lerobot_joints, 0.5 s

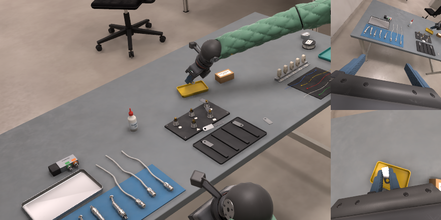R joints 21 104 -37 96 -110 48 58, 636 -916 58, 44 -41 -80, -68 -73 0, 17. L joints 81 47 -55 125 -97 71 27, 674 53 303, 43 -62 -66, -79 -61 5, 110. Torso joints 525. Camera 684 773 1077, 3 -82 -57, -99 3 -11
{"right_j1.pos": 20.8, "right_j2.pos": 104.1, "right_j3.pos": -37.3, "right_j4.pos": 96.4, "right_j5.pos": -110.5, "right_j6.pos": 47.5, "right_j7.pos": 57.7, "right_grip.pos": 15, "left_j1.pos": 80.9, "left_j2.pos": 46.6, "left_j3.pos": -54.9, "left_j4.pos": 125.5, "left_j5.pos": -97.4, "left_j6.pos": 71.4, "left_j7.pos": 27.1, "left_grip.pos": 100, "t1.pos": 525.1}

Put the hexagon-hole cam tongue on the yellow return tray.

{"right_j1.pos": 20.0, "right_j2.pos": 103.3, "right_j3.pos": -39.7, "right_j4.pos": 96.4, "right_j5.pos": -113.0, "right_j6.pos": 44.8, "right_j7.pos": 60.0, "right_grip.pos": 0, "left_j1.pos": 80.9, "left_j2.pos": 46.6, "left_j3.pos": -54.9, "left_j4.pos": 125.5, "left_j5.pos": -97.4, "left_j6.pos": 71.4, "left_j7.pos": 27.1, "left_grip.pos": 100, "t1.pos": 525.2}
